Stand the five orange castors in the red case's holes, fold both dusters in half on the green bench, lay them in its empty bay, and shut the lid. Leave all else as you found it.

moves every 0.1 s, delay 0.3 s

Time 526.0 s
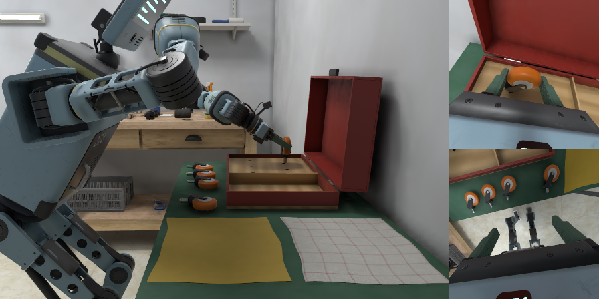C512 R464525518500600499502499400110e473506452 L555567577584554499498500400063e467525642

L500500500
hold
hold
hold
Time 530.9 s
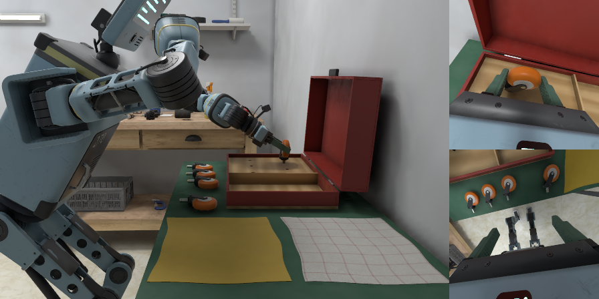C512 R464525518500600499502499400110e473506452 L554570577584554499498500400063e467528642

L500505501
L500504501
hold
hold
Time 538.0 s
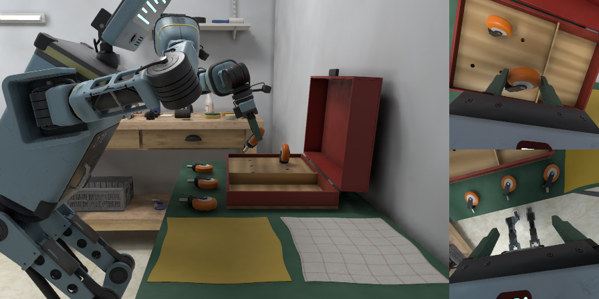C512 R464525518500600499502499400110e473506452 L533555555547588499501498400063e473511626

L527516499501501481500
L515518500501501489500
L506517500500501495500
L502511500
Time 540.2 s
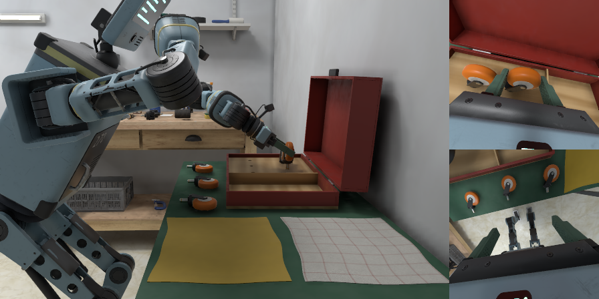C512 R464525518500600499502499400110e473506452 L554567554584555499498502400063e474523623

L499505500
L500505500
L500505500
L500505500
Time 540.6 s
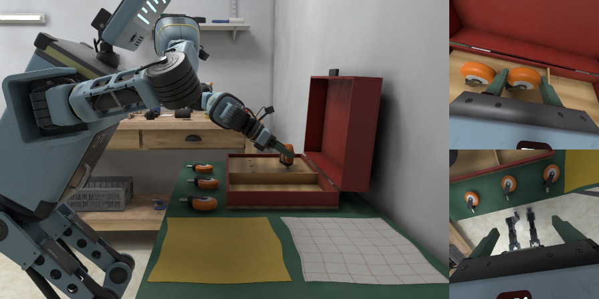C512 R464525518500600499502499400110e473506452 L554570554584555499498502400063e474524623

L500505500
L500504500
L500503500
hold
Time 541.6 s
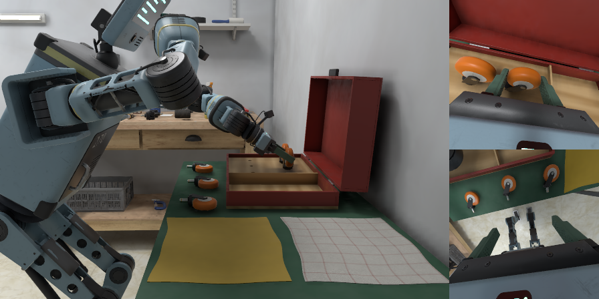C512 R464525518500600499502499400110e473506452 L554572554584554499498502400063e474525622

hold
hold
hold
hold
L499498500
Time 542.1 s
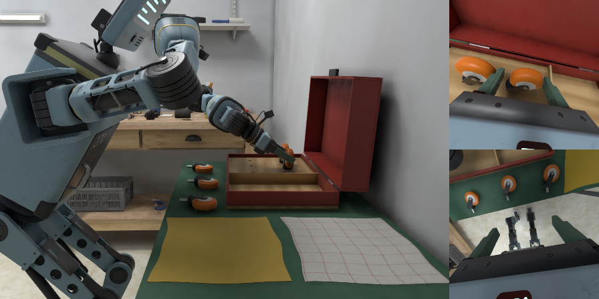C512 R464525518500600499502499400110e473506452 L554572554584554499498502400079e474525622

L497496500
L493489500499499501500
L489482500499499503500
L483479497500500507500
L476480494501501512500e499479502
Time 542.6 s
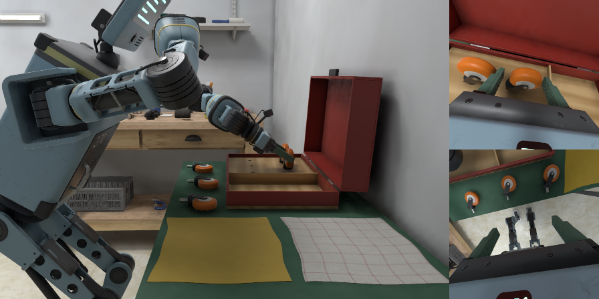C512 R464525518500600499502499400110e473506452 L553571554584555499498502400079e474525623

L468485491501500519500e500478496
L461492488500499526500e501482490
L456499484500500532500
L453502483500500534500
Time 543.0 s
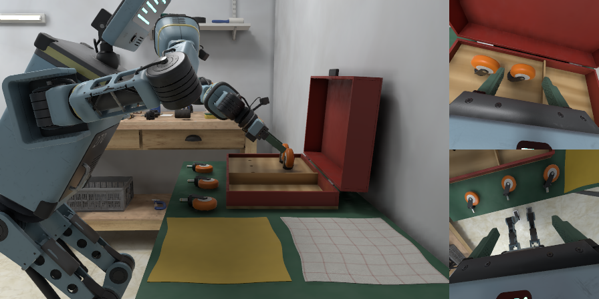C512 R464525518500600499502499400110e473506452 L545562553576565499498502400079e474519624

L451505483500500535500
L450506483501501536500
L450507483501501536500e503507473
L450509483500500535500e503512473
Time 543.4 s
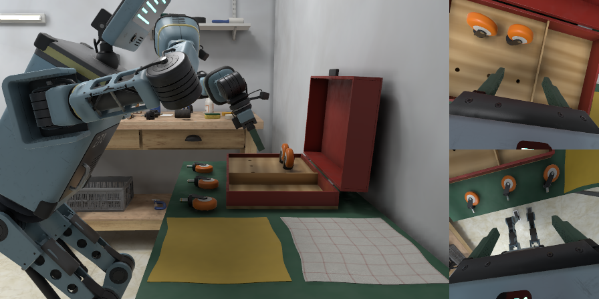C512 R464525518500600499502499400110e473506452 L522562545532595500498501400079e475514616

L452510483500500534500e501518476
L453512484501500534500e500517476
L459513486501500529500e500514478
L468515489500500523500e499517485
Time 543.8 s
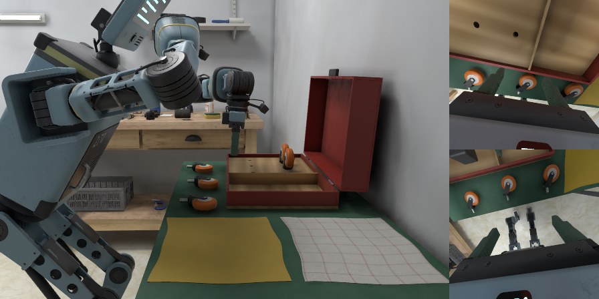C512 R464525518500600499502499400110e473506452 L503565539486599501498500400079e476517608

L479515493500500516500
L489515496500500509500
L495511498
L498507499500500501500
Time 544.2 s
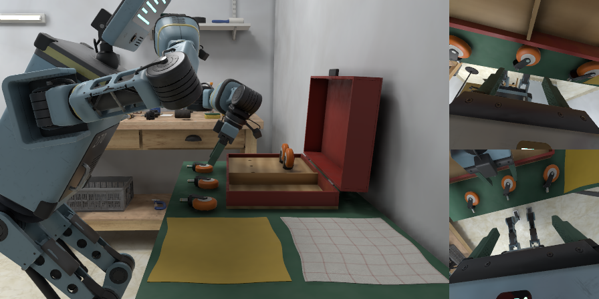C512 R464525518500600499502499400110e473506452 L487571533448586501498500400079e475524599

L500503500
hold
hold
L500501500
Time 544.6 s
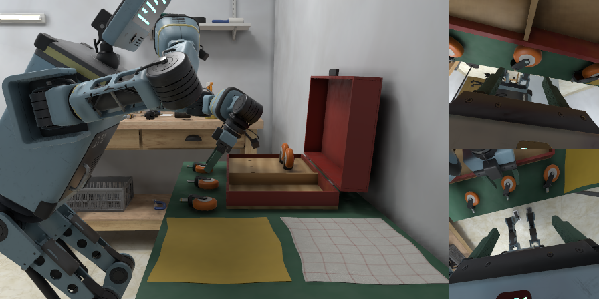C512 R464525518500600499502499400110e473506452 L485575532444583501498500400079e475529597

L500505500
L500511500
L500520500
L499526500
L499524500
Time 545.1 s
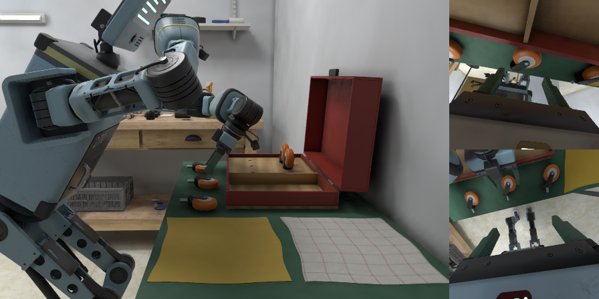C512 R464525518500600499502499400110e473506452 L485577532444583501498500400079e475530597

L500520500
L500513500500500499500
L500507500
L501503500
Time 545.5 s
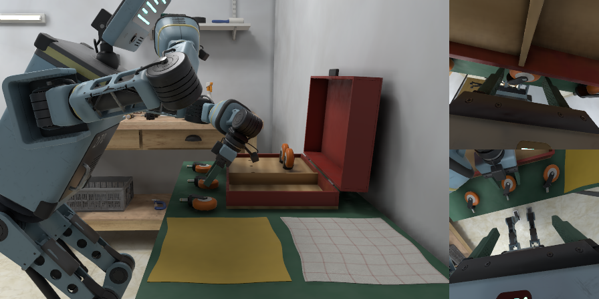C512 R464525518500600499502499400110e473506452 L485587532444583501498500400079e474536597

hold
L500500500
L500500500500500500473
hold
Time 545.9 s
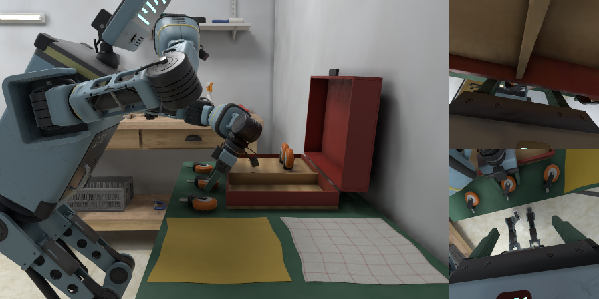C512 R464525518500600499502499400110e473506452 L485589532445583501498500400079e474537597

hold
hold
hold
hold
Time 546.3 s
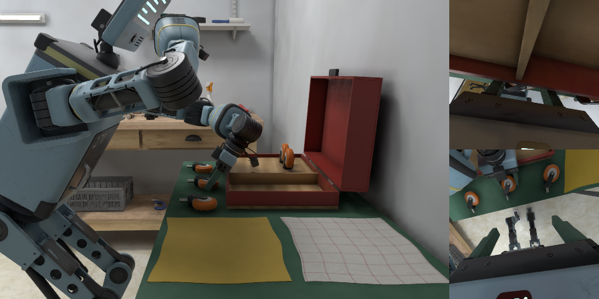C512 R464525518500600499502499400110e473506452 L485589532445583501498500400064e474537597

L499496500
L500490500
L502482501500500498500e502486504
L504476501500500495500
L509472503500500489500
L515471504500500483500
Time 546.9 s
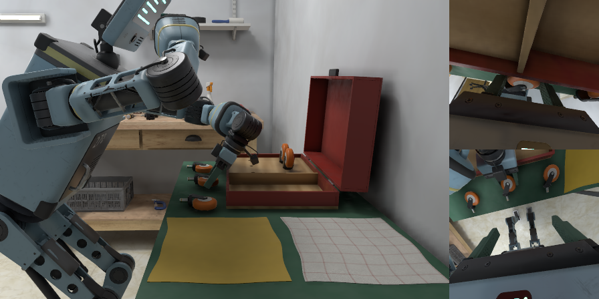C512 R464525518500600499502499400110e473506452 L485585533446584501498500400063e474534598

L522473506500499476500
L527476507499499470500
L530478509499500467500e499468523
L531480509500500467500e497470521
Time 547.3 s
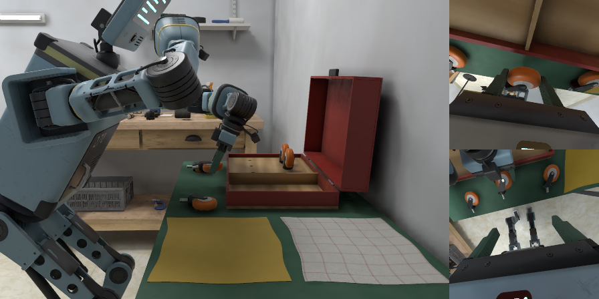C512 R464525518500600499502499400110e473506452 L490575534463593501498501400063e475526601

L531481508500500466500e496476519
L530482508499500466500e496480517
L530484508499500466500e496484515
L530486508499499466500e496487513
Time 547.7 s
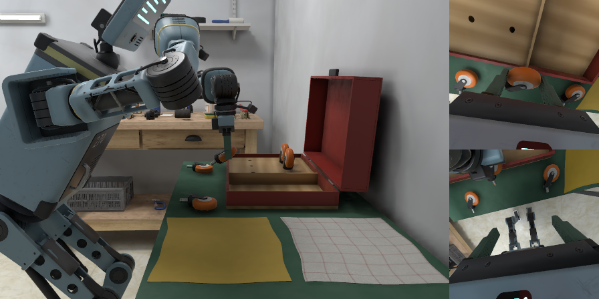C512 R464525518500600499502499400110e473506452 L503566538512599501498501400063e475513611

L528489508499499468500
L524494507500500471500
L519500506500500477500
L514506504500500483500
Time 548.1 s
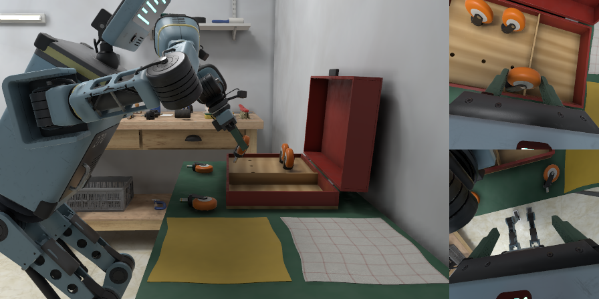C512 R464525518500600499502499400110e473506452 L518559542564577499499500400063e473506618

L508510502500500490500
L502511500500500495500
L500509500
L500505500
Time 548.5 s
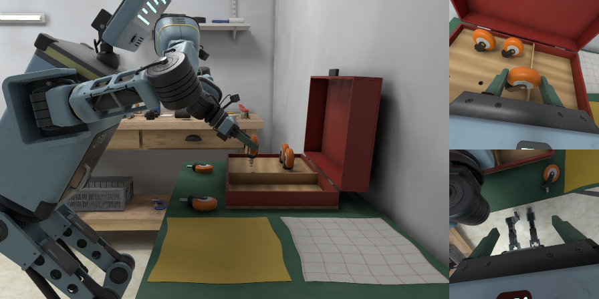C512 R464525518500600499502499400110e473506452 L524560543581558499498500400063e473508619

hold
hold
hold
L500500500
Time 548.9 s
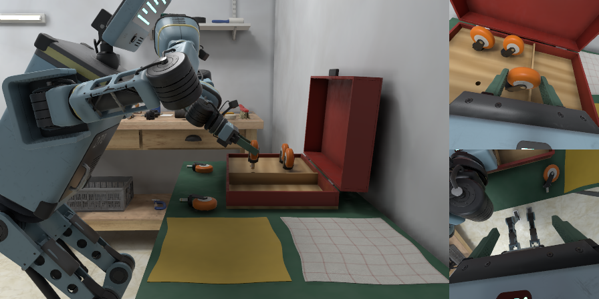C512 R464525518500600499502499400110e473506452 L524564543583556499498500400063e474511618

L500500500500500499500
L500501500e500499499
L500503500e500498498
L500504500
L500504500
L500503500
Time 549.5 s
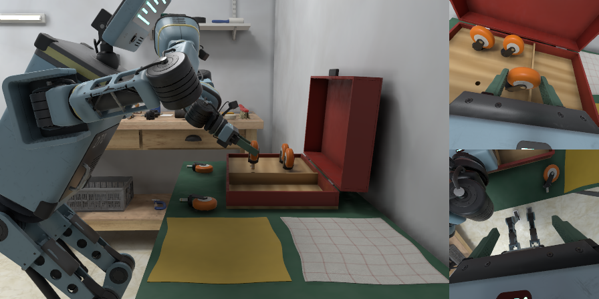C512 R464525518500600499502499400110e473506452 L524565543583556499498501400063e474511618

L500503500
L500503500
L500503500
L500503500
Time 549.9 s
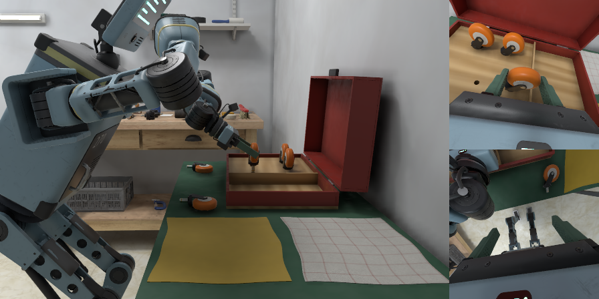C512 R464525518500600499502499400110e473506452 L524566543583556499498500400063e474512618

L500504500
L500504500
L500505500
L500505500
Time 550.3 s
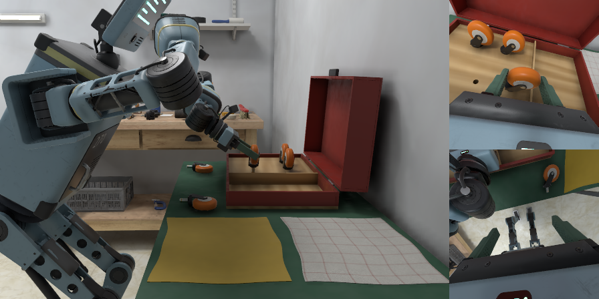C512 R464525518500600499502499400110e473506452 L524568543583556499498500400063e474513618

L500505500
L499505500
L499505500
L500505500
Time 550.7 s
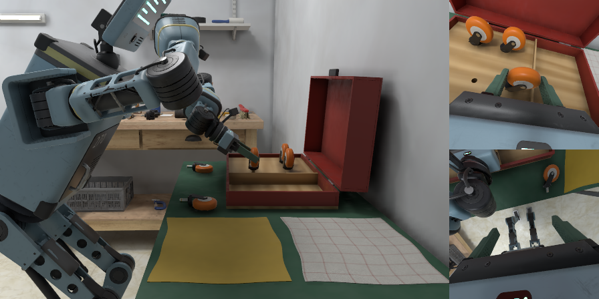C512 R464525518500600499502499400110e473506452 L524570543583556499498500400063e475515617

L500504500
L500502500
hold
L500502500
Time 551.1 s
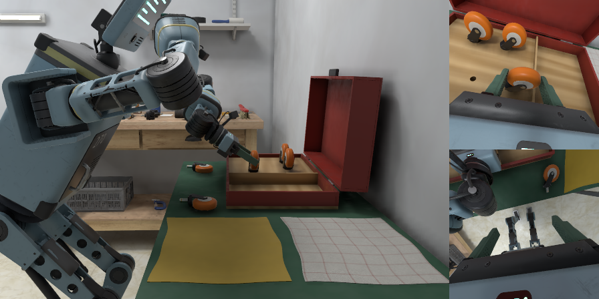C512 R464525518500600499502499400110e473506452 L524572543583555499498501400063e475516617

hold
hold
L500500500500500500500
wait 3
L500500500500500500516
hold
hold
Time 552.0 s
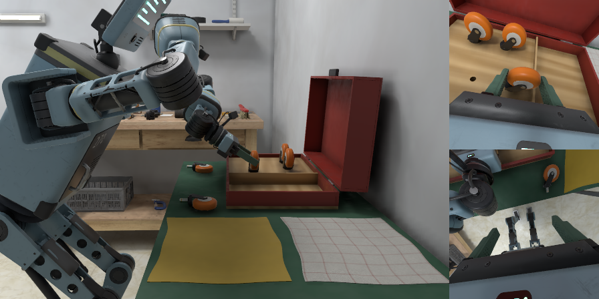C512 R464525518500600499502499400110e473506452 L524572543583555499498501400063e475516617

hold
L499499500
L497496500
L495491501499500501500
L491484502499500502500
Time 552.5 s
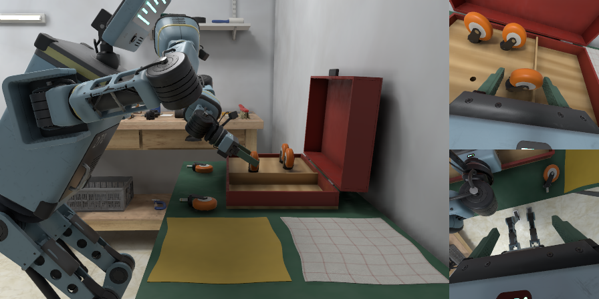C512 R464525518500600499502499400110e473506452 L524572543583555499498501400079e475516617

L487480504500500504500
L483480508501500510500e496481512
Re500500500 L480484514502500517500e494480517
Re500500500 L476491521502500524500e492484523
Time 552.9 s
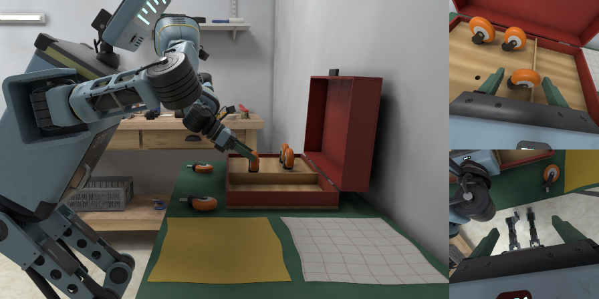C512 R464525518500600499502499400110e473506452 L521567544582557498498500400079e474514619

L473498525502501530500
L471501527502501533500
L470503528502501535500
L469505528502501536500
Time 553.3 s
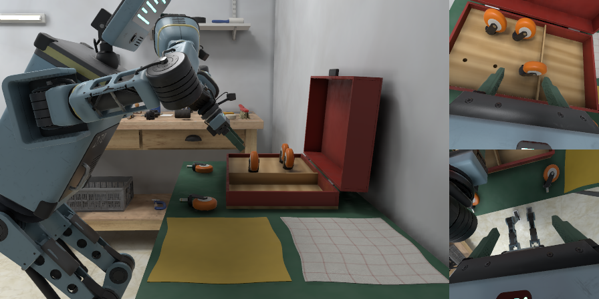C512 R464525518500600499502499400110e473506452 L510561552558582500497502400079e471506629

Re500500501 L469507528502501536500e496508515
L468509529502501535500
L469510529502501535500
L470512528501501534500
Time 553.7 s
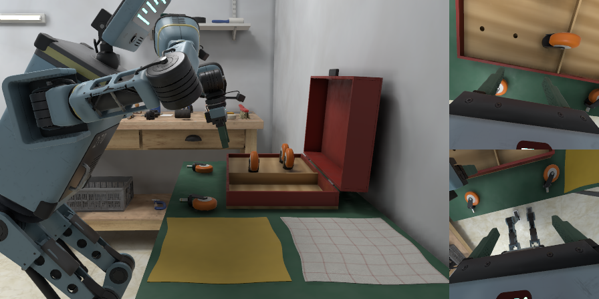C512 R464525518500600499502499400110e473506452 L498563563516599502495503400079e469507636

L473514525501501531500
L478515520501501525500
L485516514501500518500
L491515508501500511500e499510502
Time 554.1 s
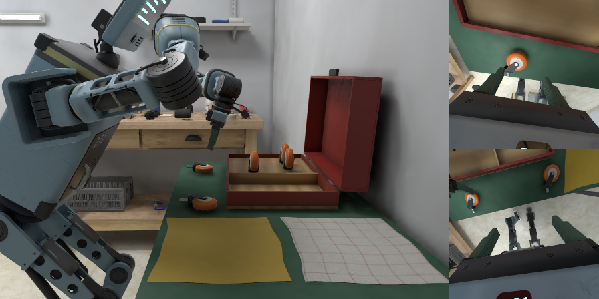C512 R464525518500600499502499400110e473506452 L485567575466594504492501400079e467514641

L496512504
L499508501500500501500
L500505501
hold
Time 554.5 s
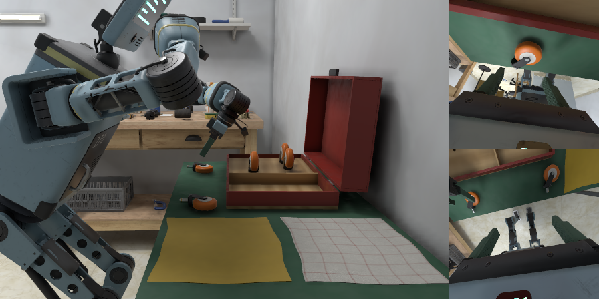C512 R464525518500600499502499400110e473506452 L479573580445583505492500400079e467522643

hold
L500505499
L500512499
L500520499
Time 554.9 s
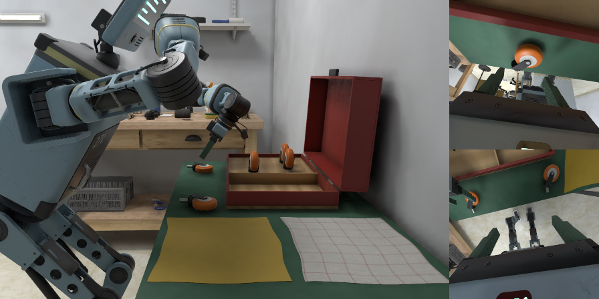C512 R464525518500600499502499400110e473506452 L479575581444583504492500400079e467523643

L500526499501500500500
L500525499
L500521500
L500513500
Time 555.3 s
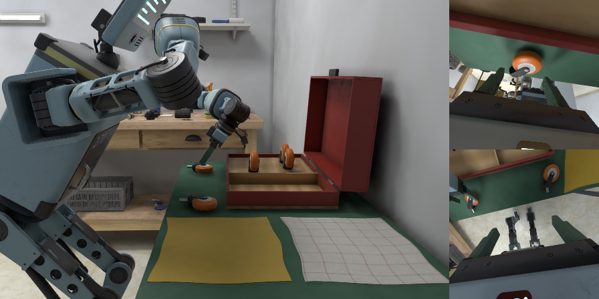C512 R464525518500600499502499400110e473506452 L479582580444583505492500400079e467525642

L500507500
hold
L500501500
L500500500500500500473
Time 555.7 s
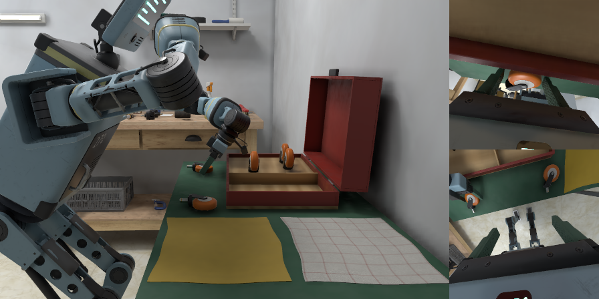C512 R464525518500600499502499400110e473506452 L479589580444583505492501400079e467530641

hold
L500500500
L500501500
hold
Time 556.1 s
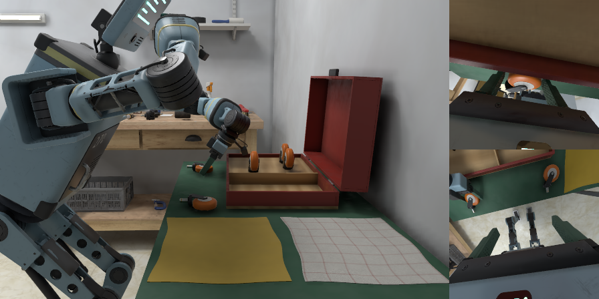C512 R464525518500600499502499400110e473506452 L479590580444583505492501400068e467530641

hold
L500496500
L500491500
L502482499500500498500e500487502
L505476498500500495500e499482504
L511472496499500489500e499478504
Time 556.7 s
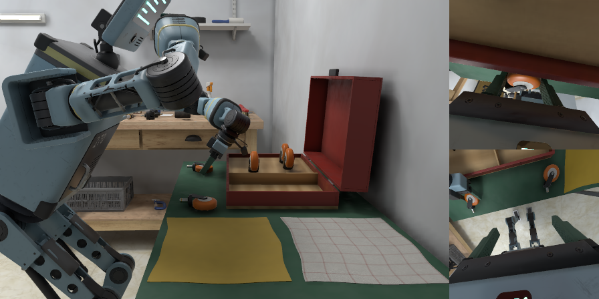C512 R464525518500600499502499400110e473506452 L479589580444583505492501400063e467530641

L518471495499499483500
L526472493500499476500
L531475490500499470500
L534479489499499467500
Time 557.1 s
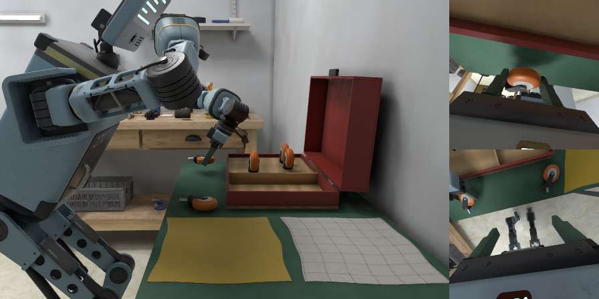C512 R464525518500600499502499400110e473506452 L481580579452588505492501400063e467523642

L536480489498499465500
L536481489498499465500e496483503
L536482489499499465500e497484501
L536484489499499465500
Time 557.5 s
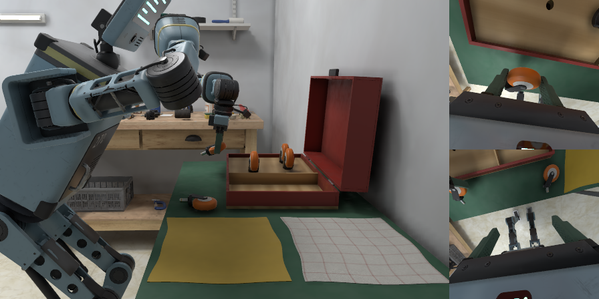C512 R464525518500600499502499400110e473506452 L494569576492600504494503400063e466513644

L534486489498499466500
L531489489497499468500
L529494490498499471500
Re500500500 L523501493499499477500e505510493
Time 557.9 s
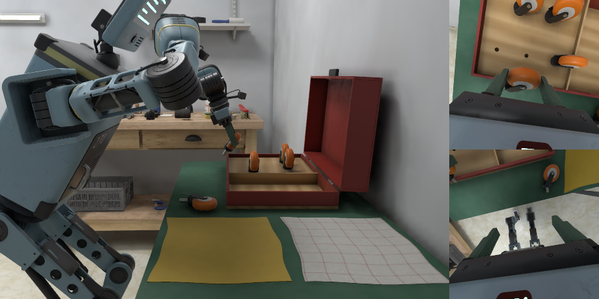C512 R464525518500600499502499400110e473506452 L510561571544590502497504400063e465508644

L515507495499500483500e504511494
L508512497499500490500e503511497
L503513498500500495500
L501510500
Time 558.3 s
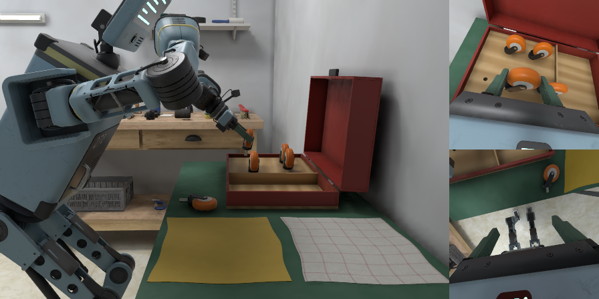C512 R464525518500600499502499400110e473506452 L522559567577564500499501400063e467511642

L500505501
L500502501
hold
hold
